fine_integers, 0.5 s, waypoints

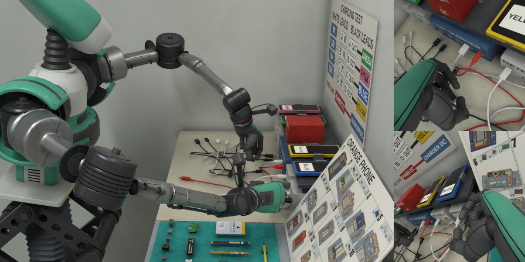R 589 -30 114, -4 96 -29, 100 3 -3, 6, tips 17 31 106, 18 62 108, 6 43 74, -10 40 66, -21 39 60. L 563 195 71, 0 -27 -96, -40 -88 25, 6, tips 17 -32 107, 18 -63 108, 7 -44 74, -10 -40 66, -21 -40 59. Base. Camera 503 -1185 714, -8 93 -36, 100 8 -2
58889,-2977,11430,-14025,-14154,-10070,638,1747,3143,10637,1836,6231,10765,625,4331,7430,-960,4015,6641,-2085,3907,5966,56306,19514,7087,28133,-5807,852,628,1738,-3196,10651,1777,-6266,10763,653,-4382,7412,-984,-3985,6585,-2099,-3951,5913,0,0,0

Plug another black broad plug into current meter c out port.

58868,-2960,11474,-14031,-14159,-10073,658,1748,3139,10638,1832,6242,10771,622,4339,7493,-970,3954,6602,-2060,3906,5967,54515,23596,7007,24247,-15049,1985,630,1730,-3120,10722,1720,-6243,10745,648,-4308,7357,-996,-3982,6502,-2157,-3957,5875,-3,1,0
